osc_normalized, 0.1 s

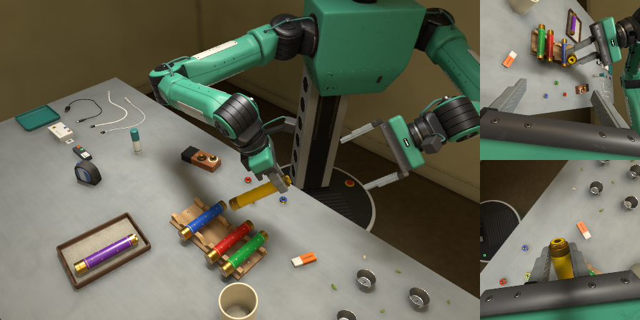R 585 -369 197, 10 50 -86, 99 -11 5, 29. L 612 -208 263, -14 -80 -58, -67 -35 65, 104. Camera 1181 -557 793, -75 11 -65, 14 99 1

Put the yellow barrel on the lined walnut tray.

[-0.018, -0.145, -0.023, -0.061, -0.017, 0.055, 1.00, 0.006, 0.019, 0.012, 0.000, 0.000, 0.000, -1.00]
